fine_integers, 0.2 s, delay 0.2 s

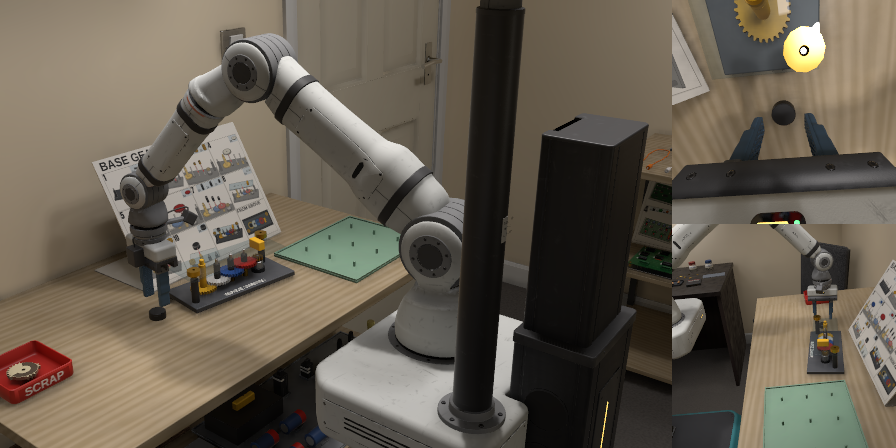R 657 82 810, -1 0 -100, -99 16 1, 48. Base. Camera -466 941 1511, 57 -73 -37, -79 -61 0
65712,8223,80991,20357,-23812,-28,4832,0,0,0

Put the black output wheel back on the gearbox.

65743,8363,80160,20393,-23840,-17,4833,21,-1,0
